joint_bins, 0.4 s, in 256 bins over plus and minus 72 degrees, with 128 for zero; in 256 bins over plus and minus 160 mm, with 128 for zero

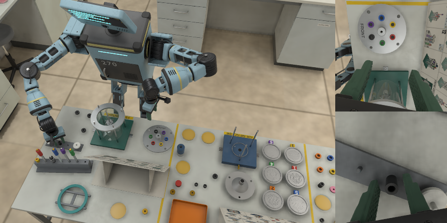R joints 97 38 -115 78 90 -59 4, 519 -283 27, 0 1 -100, 61 -79 -1, 36. L joints 140 60 -117 122 -74 84 -44, 385 282 316, 1 0 -100, 98 -19 1, 56. Torso joints 486. Base. Camera 1224 545 1539, -58 -12 -81, -21 98 0

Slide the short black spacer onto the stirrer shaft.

128 128 128 129 127 128 129 0 128 128 128 128 128 128 128 130 128 128 128 128
